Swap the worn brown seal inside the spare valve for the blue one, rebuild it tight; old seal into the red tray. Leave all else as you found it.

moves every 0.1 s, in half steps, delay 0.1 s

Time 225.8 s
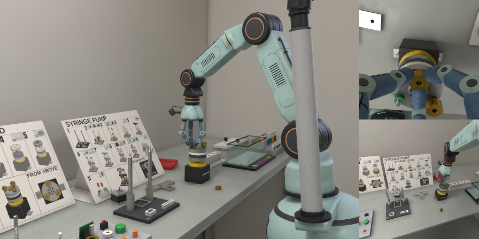C507 R514568612500600500591500541015t500484646i514507646m486508646e568463558

R500498500500576500500t500514493i479493489m518487488
R500498498500570500500
R500498498500566500500m518486488
R500498500500564500500t500517492i476492486m520484486
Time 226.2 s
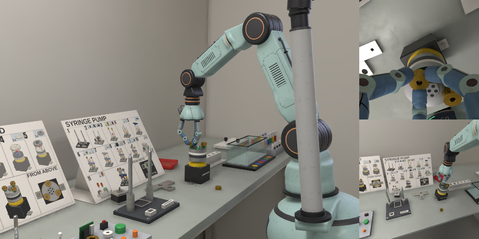C507 R514568612500600500599500489016t500484646i515507647m487509646e568463558

R500498500500562500500t500519490i473491483m522483483
R500498500500560500500t500521489i470490481m524481481
R500498500500556500500
R500498498500536500500i469491481
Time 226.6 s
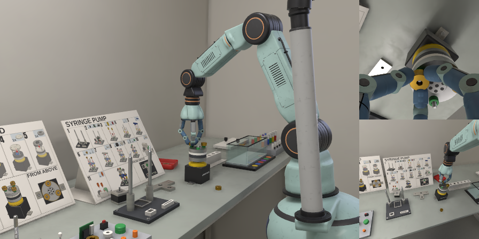C507 R514568612500600500585500447015t500485646i515506646m488510646e568463558

Rm523478480
Ri469493481
hold
Rt500515492i477491487m519485487
Rt500505497i491498496m506493496
Rt500499500i501501500m499500500
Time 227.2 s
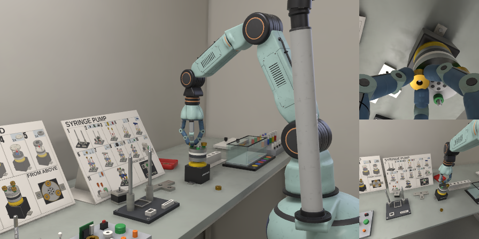C507 R514568612500600500582500443016t500485646i516505647m488511646e568463558

Rt500497500i502502500m497501500
Rt500496500i503503500m495502500
Rt500495500i502505499m494501500
Rm495500500
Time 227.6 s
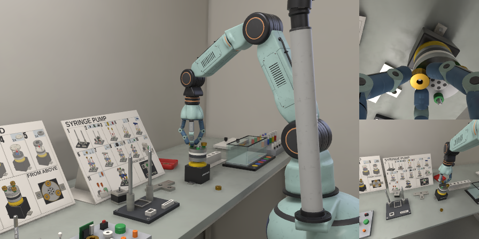C507 R513568611500600500582500442025t500480646i520508647m484512646e568463558

Ri500503500
hold
hold
R502478500
R502458500500494500500
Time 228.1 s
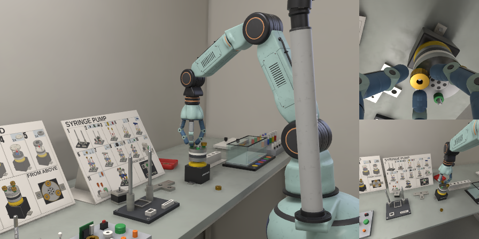C507 R514567611500600500582500442029t500478646i520511647m481512646e569462557

R507454494502458500500
R511462487500420500500t500498500i501501500m498500500
R522478472500404500500
R531494461500402500500
